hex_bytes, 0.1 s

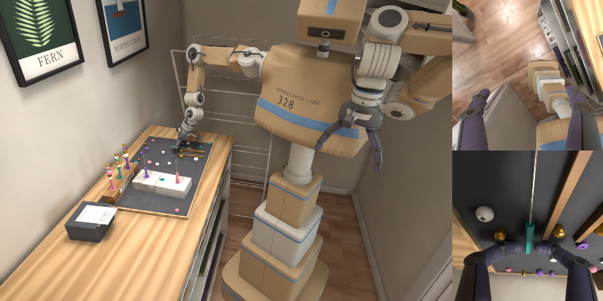R -242 798 1242, -47 88 4, -8 0 -100, 17, tips 0 -16 130, 0 17 130. L 315 380 577, 0 100 0, -77 0 64, 126, tips 0 75 146, 0 -74 147. Base. Camera 806, 2 54 84, 100 -4 0

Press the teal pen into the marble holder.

800800800800800800EAD8008008008007F17FC800800800800800800000800800800800800800800800800
